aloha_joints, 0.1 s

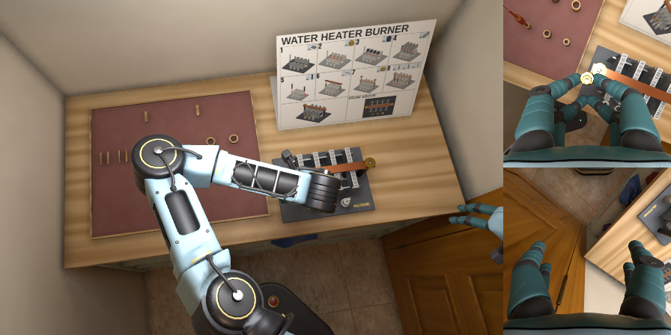R joints 77 17 -71 72 -107 100 141, 548 -77 241, 0 0 -100, 0 100 0, 112, tips 19 -66 131, 19 66 131, -19 66 131, -19 -66 131. L joints 63 75 -80 135 57 -98 -138, 361 325 180, 12 36 -93, 95 -32 0, 13, tips 19 14 131, 19 -15 131, -19 -5 131, -19 7 131. Torso joints 821. Base. Camera 121 231 1077, 22 20 -95, 67 -74 0
[1.093, 1.304, -1.402, 2.349, 0.987, -1.710, -2.417, 0.12, 0.019, 0.014, 0.131, 0.019, -0.015, 0.131, -0.019, -0.005, 0.131, -0.019, 0.007, 0.131, 1.342, 0.305, -1.241, 1.249, -1.864, 1.743, 2.454, 1.00, 0.019, -0.066, 0.131, 0.019, 0.066, 0.131, -0.019, 0.066, 0.131, -0.019, -0.066, 0.131, 0.821, 0.000, 0.000, 0.000]

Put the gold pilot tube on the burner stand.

[1.102, 1.028, -1.432, 2.274, 0.902, -1.750, -2.537, 0.00, 0.019, 0.007, 0.128, 0.019, -0.004, 0.126, -0.019, 0.006, 0.125, -0.019, -0.004, 0.126, 1.340, 0.306, -1.241, 1.250, -1.864, 1.741, 2.454, 1.00, 0.019, -0.066, 0.131, 0.019, 0.066, 0.131, -0.019, 0.066, 0.131, -0.019, -0.066, 0.131, 0.822, 0.000, 0.000, 0.000]
